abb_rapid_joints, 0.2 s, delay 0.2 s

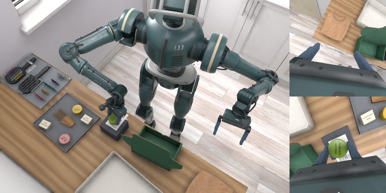R joints 86 41 -110 121 58 -79 110, 405 -163 133, 27 -13 -95, -38 -92 1, 57. L joints -31 57 49 140 67 -89 23, 340 399 281, 55 0 -83, 1 -100 1, 110. Torso joints 495. Base. Camera 902 234 1380, -47 -21 -86, -40 92 0
T_ROB_R: MoveAbsJ [85.7,40.7,-109.6,121.1,58.2,-78.9,109.7], vmax, fine, tool0;
T_ROB_R: g_MoveTo 56.5;
T_ROB_L: MoveAbsJ [-31.2,57.2,49.4,140.4,67.1,-88.7,23.1], vmax, fine, tool0;
T_ROB_L: g_MoveTo 110.0;
Set_torso [495.2];
Set_base [0.0,0.0,0.0];

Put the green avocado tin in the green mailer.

T_ROB_R: MoveAbsJ [84.4,23.4,-106.0,111.3,61.5,-81.3,110.7], vmax, fine, tool0;
T_ROB_R: g_MoveTo 53.8;
T_ROB_L: MoveAbsJ [-31.3,57.1,49.3,140.4,67.0,-88.6,23.0], vmax, fine, tool0;
Set_torso [496.1];
Set_base [-0.1,-0.1,0.0];
